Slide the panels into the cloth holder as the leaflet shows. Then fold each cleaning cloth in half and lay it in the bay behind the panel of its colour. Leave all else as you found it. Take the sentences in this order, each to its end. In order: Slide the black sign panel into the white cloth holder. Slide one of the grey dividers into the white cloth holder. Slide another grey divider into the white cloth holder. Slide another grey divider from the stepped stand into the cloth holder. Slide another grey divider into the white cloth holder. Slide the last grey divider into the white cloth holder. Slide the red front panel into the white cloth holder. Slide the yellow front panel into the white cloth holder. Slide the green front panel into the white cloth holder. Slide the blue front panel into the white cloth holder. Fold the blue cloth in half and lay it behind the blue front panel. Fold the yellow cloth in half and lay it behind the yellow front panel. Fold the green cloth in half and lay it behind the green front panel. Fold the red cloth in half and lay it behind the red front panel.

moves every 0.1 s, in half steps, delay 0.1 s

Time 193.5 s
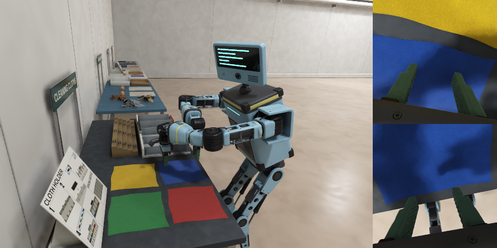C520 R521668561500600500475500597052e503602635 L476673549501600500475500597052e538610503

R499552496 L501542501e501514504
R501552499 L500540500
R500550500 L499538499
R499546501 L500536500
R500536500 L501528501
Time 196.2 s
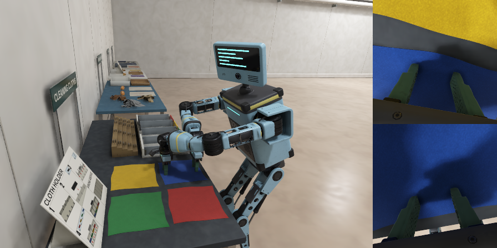C520 R521686560500600500475500597045e504612633 L476687549500600500475500597046e538617506

L500506500501500499497
R500506500500500500497
L500506500500500500497
R500506500500500500497 L500508500
L500508500500500500497
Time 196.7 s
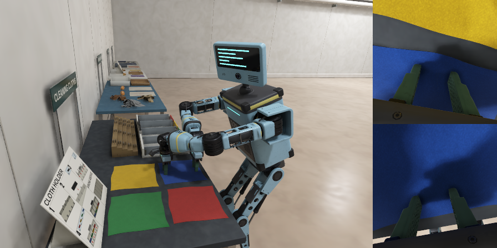C520 R521686560500600500475500597040e504612633 L476687549500600500475500597041e538617506

R500506500500500500497 L500506500
L500506500501500499497
R499506501500498500497
L500508500500500500497
R499506501500500500497
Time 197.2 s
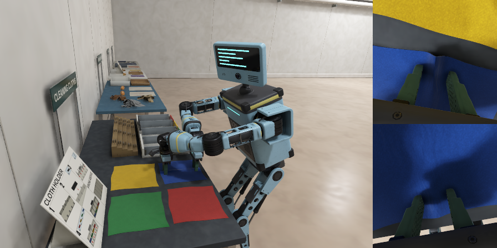C520 R521686560500600499475500597032e504612633 L476687549500600500475500597034e538617506

L500506500500500500497
R500506500500500500497
L500506500501500499497
R500506500500500500497
L500506500500500500497
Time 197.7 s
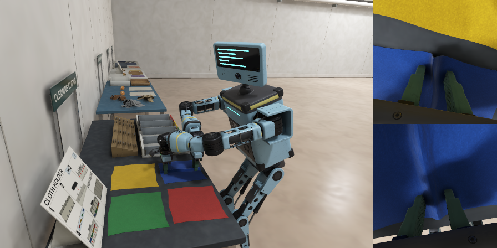C520 R521686560500600499475500597028e504612633 L476687549500600500474500597029e538617505

R500506500500500500497
L500506500500500500497
R500506500500500500497
L500508500501500499497
R499506501500500500497
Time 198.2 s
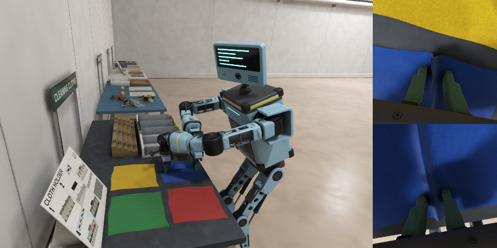C520 R521686560500600499475500597023e504612633 L476687549500600500474500597022e538617505

L500506500500500500497
R500506500500500500497
L500508500500500500497
R500506500500500500497
L500508500501500499497
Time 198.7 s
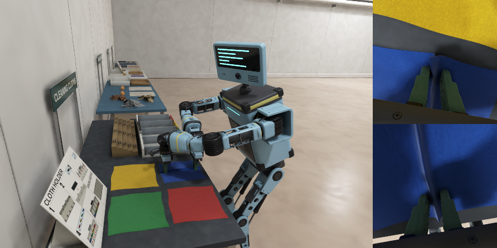C520 R521686560500600499475501597015e504612633 L476687549500600500474500597017e538617505

R499508501500500500497
L500506500500500500497
R500506500500500500497
L500508500500500500497
R500506500500500500497
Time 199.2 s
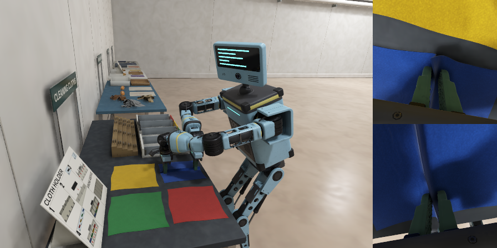C520 R521686560500600499475501597011e504612633 L476687549500600500474500597009e538617505

L500508500501500499497
R500506500500500500497
hold
R500508503 L500506500
hold
R500506503 L500508500500500500497
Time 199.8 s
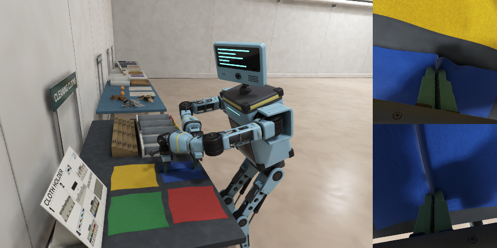C520 R521686560499600499475501597002e504612633 L476687549500600500474500597002e538617505

R500506503501500499508
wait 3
L500508503500502500508
hold
hold
R500506503500500500504 L501506501500500500504
hold
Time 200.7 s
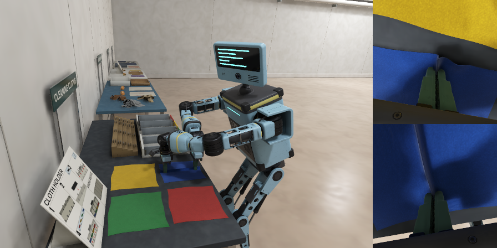C520 R521686560500600499475501597003e504612633 L476687549500600500475500597002e538617505

hold
hold
R500504503
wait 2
R500500503 L500500503
R500494503 L500494503
R500482500 L500482500
R499470499 L499470499
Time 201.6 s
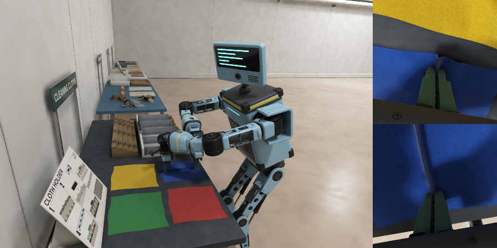C520 R521684560500600499475501597002e504611634 L476685549500600500475500597002e538616505

R500462500 L500462500
R500458500 L501458501
R500458500 L500456500
R500456500 L500456500
R500458500 L500458500500500497500
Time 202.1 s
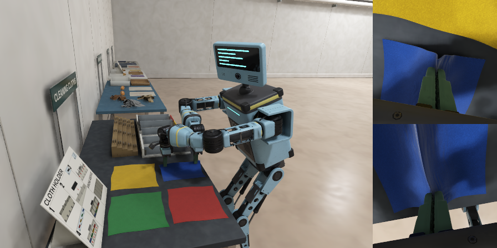C520 R520673560500600499475501597002e503605634 L476674549500600500475500597002e538611503

R500456500 L499456499e497472497
R500456500 L500458500e497472497
R500456500 L500456500e500476497
R500458500 L500456500e500478497
R499458499 L500456500e500476497
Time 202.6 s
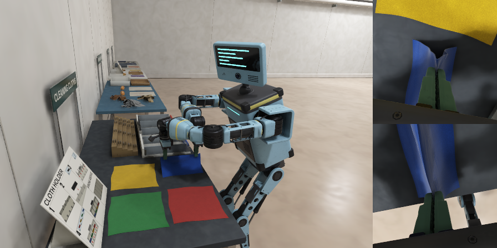C520 R520659560500600499475501597002e502598635 L476660549500600500475500597002e537604502

R500458500 L501460501
R500456500 L499456501
R501456499 L500458500
R500456500 L500456500
R499456499 L500456500
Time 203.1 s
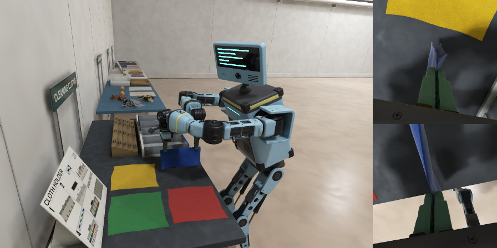C520 R521648560500600499475501597002e503591635 L476649549500600500475500597002e537598502

R499458499 L500458500
R500462500 L500460500
R500468500 L500466500
R500476500 L500476500
R499486499 L500486500
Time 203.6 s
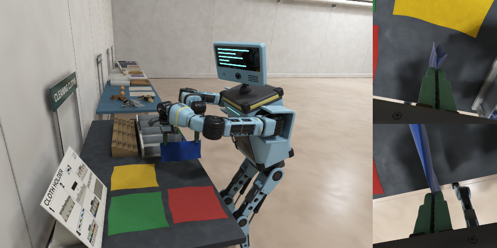C520 R521638560500600499475501597002e503587635 L476640549500600500475500597002e537593502

R500494500
hold
L500500500
hold
hold
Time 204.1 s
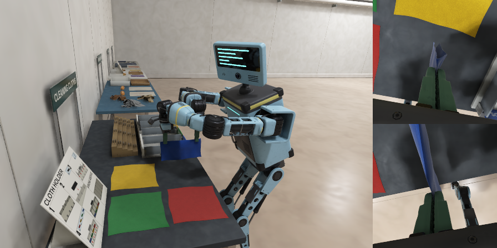C520 R521638560500600499475501597002e503586635 L476639549501600500475500597002e537593502

hold
hold
hold
hold
hold
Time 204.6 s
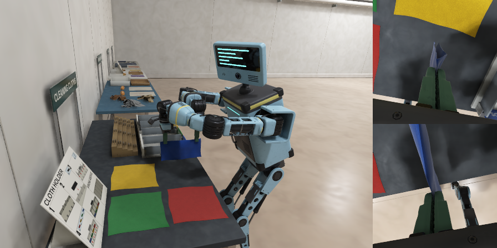C520 R521638560500600499475501597002e503586635 L476639549501600500475500597002e537593502

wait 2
B500498500
B501494500
L499500501 B502490500
B503485500
B504481500
B505478501
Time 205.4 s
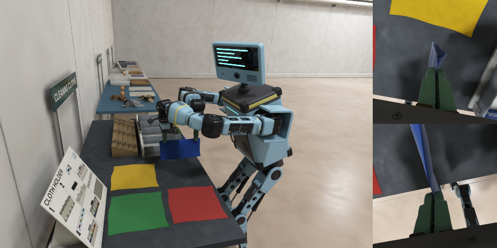C520 R518638565500600499475501597002e500586641 L473639553501600500475500597002e534593508

B506475501
B506472500
B506470500
B507468500
B507466500
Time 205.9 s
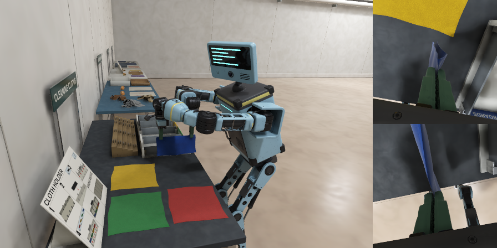C520 R511638580500600499475501597002e493586655 L466639569501600500475500597002e527593522

B507464501
B508463501
B508462500
B508462500
B508462501
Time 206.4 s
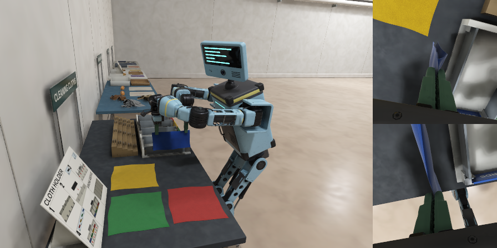C520 R502638597500600499474501597002e484586674 L457639585501600500474500597002e518593541

B508464501
B507465500
B507466500
B507468500
B506471500
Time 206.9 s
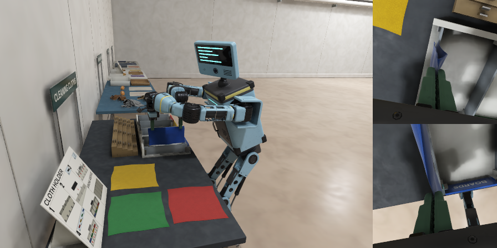C520 R494638614500600499474501597002e475586691 L449639603501600500474500597002e509593558

B505474500
B505477501
B504480501
B504484500
B503488500
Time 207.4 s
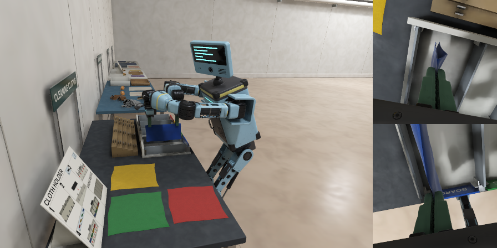C520 R488638626500600499474501597002e469586702 L443639615501600500474500597002e504593569

B502492500
B500496500
hold
hold
hold
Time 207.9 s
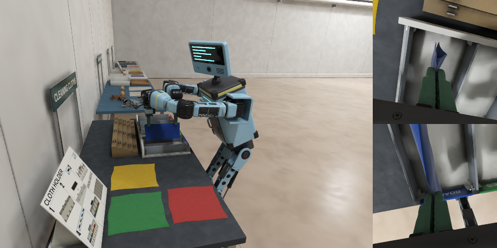C520 R486638629500600499474501597002e469586704 L442639617501600500474500597002e503593571

hold
hold
R500500500
hold
hold
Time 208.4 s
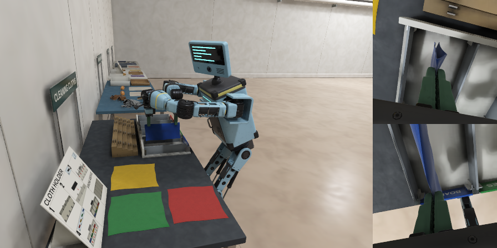C520 R486638629500600499474501597002e468586704 L442639617501600500474500597002e503593571

hold
hold
R503502497 L503502497
R506506494 L506506494
R512512489 L510512488
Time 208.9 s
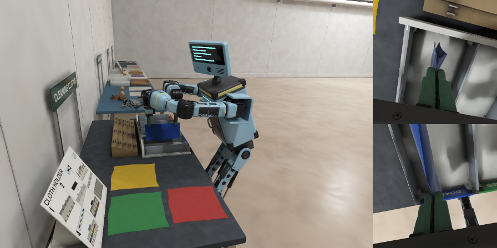C520 R487638628500600499474501597002e469586703 L442639617500600500474500597002e503593570

R515516483 L515516483
R517518481 L517518481
R517518481500502500500 L519520482500502500500
R517518481 L519520482
R517518481 L517520481
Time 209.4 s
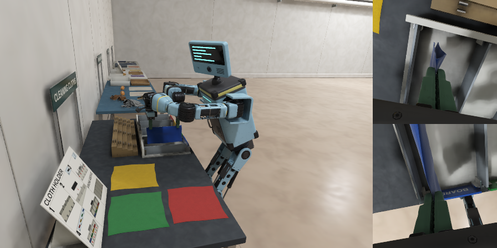C520 R491643624500600499475501597002e470589697 L446644612500600500475500597002e506597563

R516520482 L515520481
R515524483 L513522482
R510526485 L510526485
R506528486 L509528486
R505528487 L505528487
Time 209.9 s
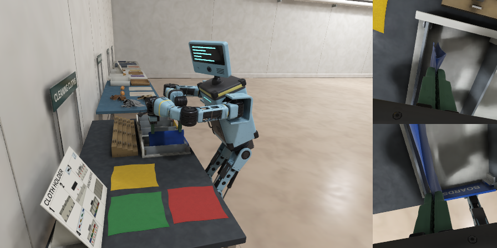C520 R494649619500600499475501597002e471593692 L450650608500600500475500597002e509601557

R503526489 L503526489
R503518492 L503520492
R503512494 L503512494
L500506497
R500502500
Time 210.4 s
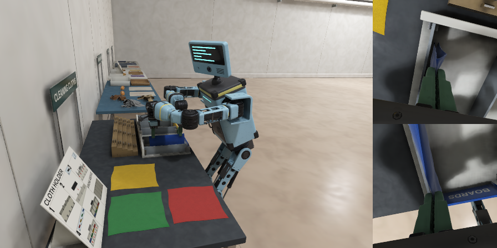C520 R495654617500600499475501597002e472595690 L451656605500600500475500597002e510603556

hold
hold
hold
hold
hold
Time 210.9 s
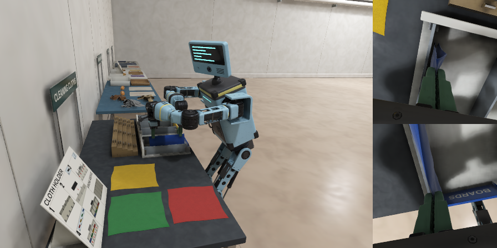C520 R495654617500600499475501597002e472595690 L451656605500600500475500597002e510603556

hold
hold
hold
R500504500 L501502501
R500506503 L501506501
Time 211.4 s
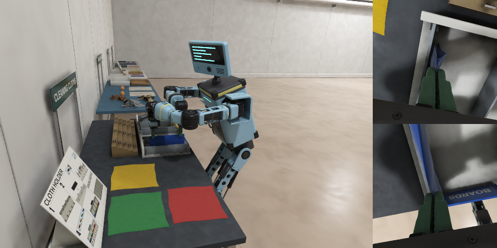C520 R495655617500600499475501597002e472595690 L451656605500600500475500597002e510603556

R500512506500502500500 L498512504499500501500
R498516507499502501500 L497516508
R497516514497500500500 L497516514497502500500e491500514
R495514521496500498500 L494514520496502498500e488496522
R494512522496500498500 L492512524494500500500
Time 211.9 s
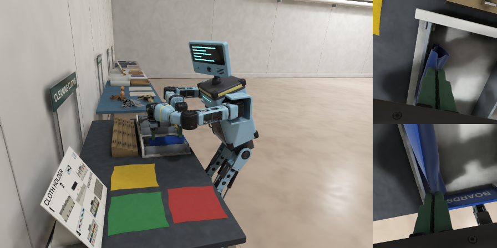C520 R494659620500600497476503597002e470597694 L450660609501600497476503597002e508604559

R494512522496500498500 L495514524494500500500
R495514524496500498500 L495514521496500498500
R494514522496500498500 L494512522
R494514522 L494514522497500500500
R494514522497500500500 L494516522494500500500
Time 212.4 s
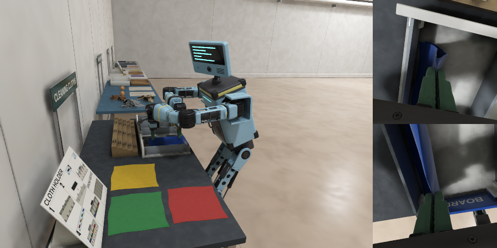C520 R493663627501600494476506597002e468600702 L448664615501600494476506597002e505606566

R494514522496500498500 L494516522
R495516521496500498500 L494516520497500500500
R495516521 L494516520497500500500
R495516521497500500500 L495516521496500498500
R494518520 L495518521
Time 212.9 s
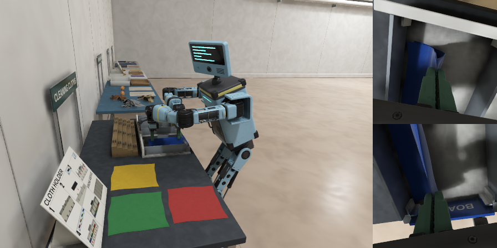C520 R491666632501600491476509597002e467603710 L447668620502600491476510597002e503607574

R495518521496500498500 L495518521497500500500
R495518518 L492518518497500500500
R495520518497500500500 L494520520497500500500
R495520518497500500500 L495522518496500498500
R495520518496500498500 L495520515
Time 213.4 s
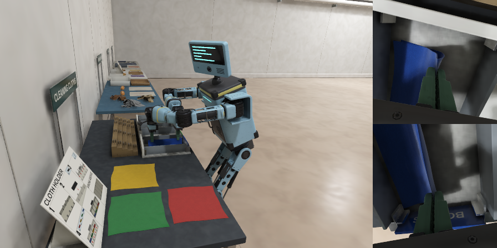C520 R490672637502599488476512596002e467606717 L445673626503599488476513596002e501610581

R497522517496500498500 L495520515497500500500
R495522515496500498500 L495522515497500500500
R497522514 L495524515496500498500
R495524513497500500500 L497524511494500500500
R498522510496500498500 L498522510
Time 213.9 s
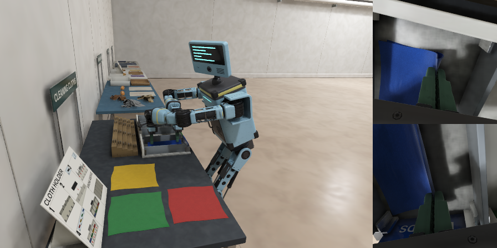C520 R489678641503599485476516596002e468610723 L444679630504599484476516596002e501613589

R498518510 L497518508497500500500
R498514507 L497512506
R500508503497500500500 L498510504
Re499496501
R500500500500500500500
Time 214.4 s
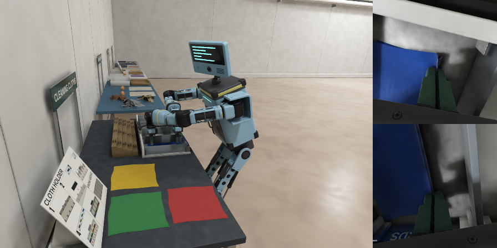C520 R488681643503598482476518595002e468612726 L444683631504598483476517596002e501615593

R500500500
hold
hold
R500500500500500500512 L500500500500500500512
Le498492504
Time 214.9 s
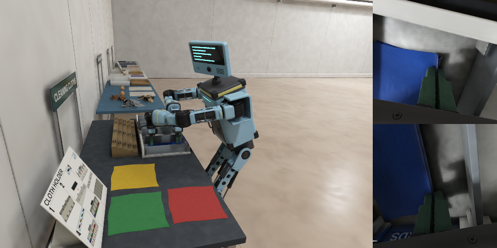C520 R488681643503598483476518595012e468611725 L444682631504598483476517595012e501615592

hold
L500500500
hold
hold
hold
R500500500
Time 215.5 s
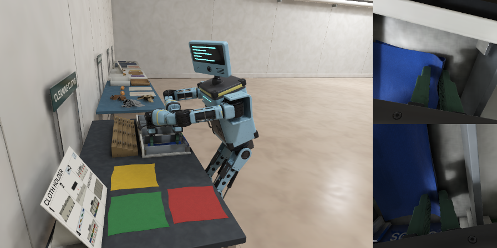C520 R488681643503598483476518595014e468611725 L444683631504598483476517596014e501614593

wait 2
R500498503 L498496504
R498494507 L498494507
R497490508 L497490508
R497490508 L496490510499500499500
R497492508 L497490508
R498492507500500497500 L498490507
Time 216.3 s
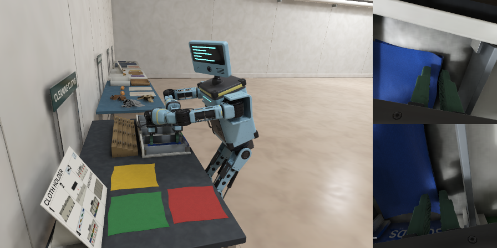C520 R488679645503598483476518595014e468610728 L443680633504598483476518595014e500613596

R498486504 L498484504
R499476501500500500500 L500478503
R499464501501500501500 L500466503503498500500
R500456503 L500456503
R500452500504500502500 L500450500503500500500
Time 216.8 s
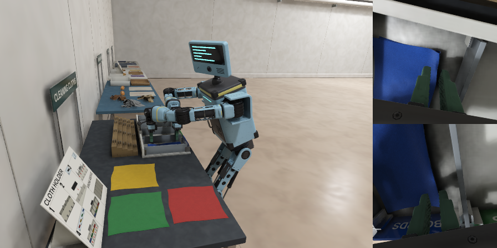C520 R488673646504598483476517595014e468605729 L443674634504599484475517595014e500609595

R499452499 L501452499504500502500
R502452496507500502500 L500452494507500502500
R503452494510500502500 L500452494508500503500
R502452493511500503500 L502452493510500502500e501474466
R500454492511500503500 L503452492510500502500e502474465
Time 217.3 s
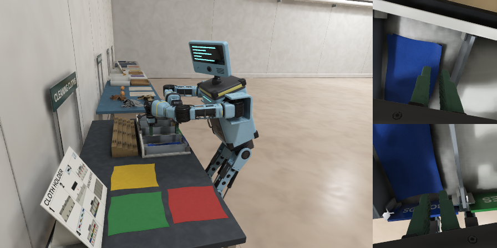C520 R488659645502599489476511596014e467597724 L443660634502599489475511596014e499603587

R502452490511500503500 L503452492511500503500e504478466
R502454490511500503500 L502452493511500503500
R502464493510500502500 L502462493510500502500
R502476496 L502476496
R500486497503500500500 L500486497503500500500
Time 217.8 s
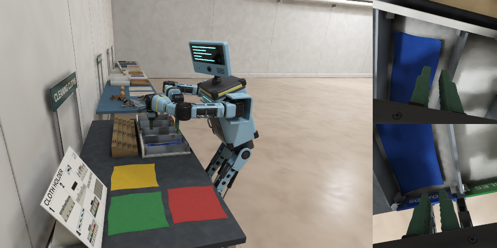C520 R489647643500600499476501597014e467589717 L444648631500600499475501597014e500598580

hold
hold
R500500500
hold
B502502500
B505507500
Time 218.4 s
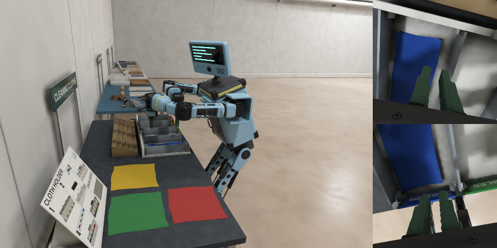C520 R488646642500600499476501597014e467588716 L444647631500600499475501597014e500598579

R499500499 B508512500
B512516500
B515520501
B518524501
B521528500
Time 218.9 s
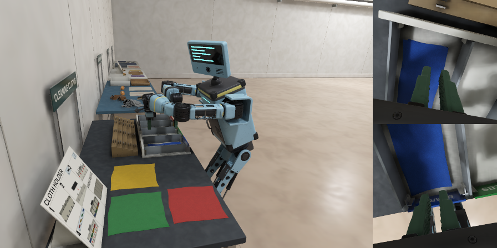C520 R485646633500600499476501597014e462588705 L440647622500600499475501597014e496598568

B523531500
B524533500
B526535501
B527536501
B527537501
